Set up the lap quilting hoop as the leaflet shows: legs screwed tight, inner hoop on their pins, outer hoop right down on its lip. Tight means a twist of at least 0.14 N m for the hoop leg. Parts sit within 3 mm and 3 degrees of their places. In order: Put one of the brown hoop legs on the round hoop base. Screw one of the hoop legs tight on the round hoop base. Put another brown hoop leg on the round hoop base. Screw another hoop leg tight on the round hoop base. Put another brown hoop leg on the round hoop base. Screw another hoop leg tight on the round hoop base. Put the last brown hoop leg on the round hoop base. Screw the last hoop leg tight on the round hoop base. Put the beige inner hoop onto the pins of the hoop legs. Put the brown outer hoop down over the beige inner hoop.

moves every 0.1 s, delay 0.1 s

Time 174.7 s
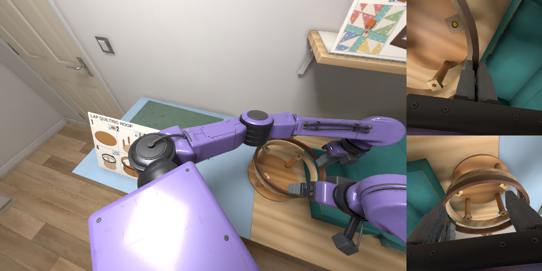C554 R583611277509595530404500528094e612559184 L622632312496600501600504497008e540581315 E558554

L499509500
L499508500500500499500
L499507500500500498500
L499506500500500497500
hold
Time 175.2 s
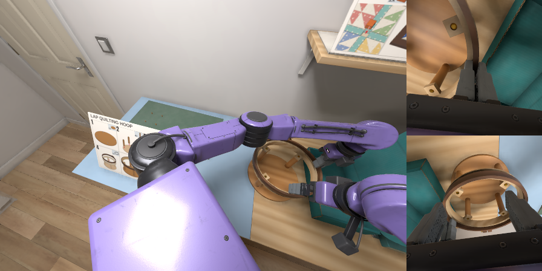C554 R583611277509595530404500528094e612559184 L621636312497600502600503497008e539583317 E558554

hold
L499500500
hold
hold
L499500500500500500518
hold
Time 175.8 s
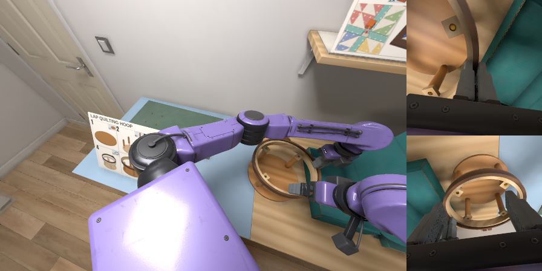C554 R583611277509595530404500528094e612559184 L621636312499600502600501497008e538583318 E558554

hold
hold
L500499500
L500492500
L500482500499500499540
L496467499499500497540e494491514
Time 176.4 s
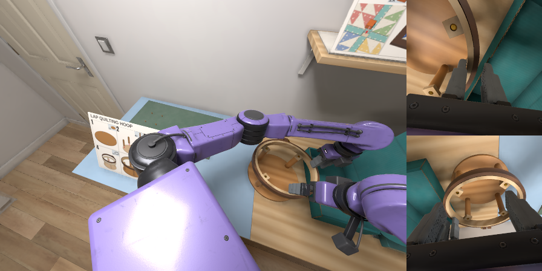C554 R583611277509595530404500528094e612559184 L621635312499600502600501497026e538583319 E558554

L490456498500500495540e486490525
L479454497501500490530
L469458496502500485500
L461463495502500482500
L458466494502500481500e451501550
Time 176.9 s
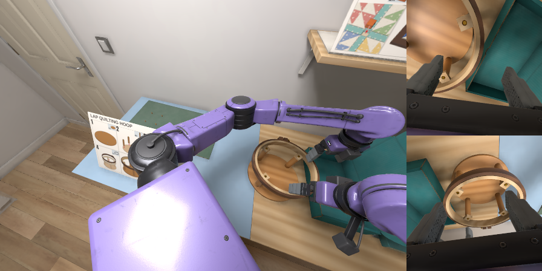C554 R583611277509595530404500528094e611559184 L613617311515599504599485497094e527579336 E558554

L462471494502500483500
L471478494501500487500
L482486496501500492500
L491493498
hold
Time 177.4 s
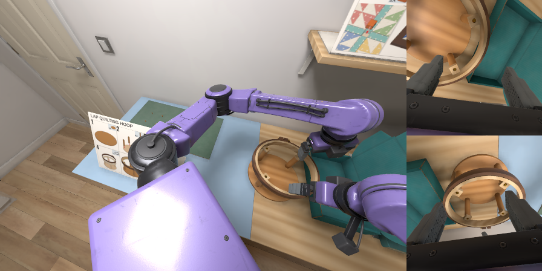C554 R583611277509595530404500528094e612559184 L603609309533594506594467496094e515579346 E558554

hold
hold
hold
hold
hold
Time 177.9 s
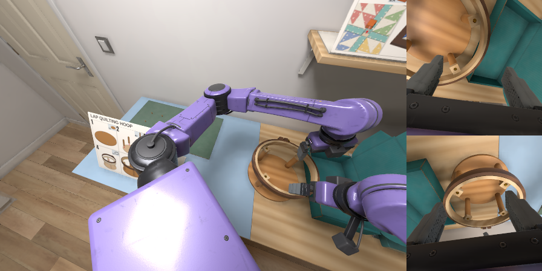C554 R583611277509595530404500528094e612559184 L602608309533594506594467496094e514579346 E558554

hold
hold
hold
hold
hold
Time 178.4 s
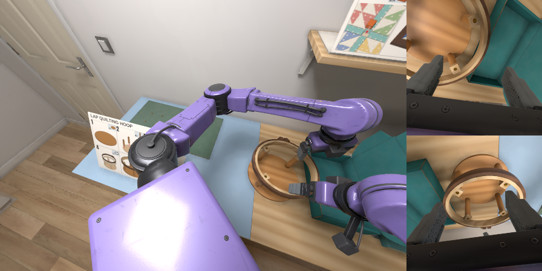C554 R583611277509595530404500528094e612559184 L602608309533594506594467496094e514579346 E558554

done
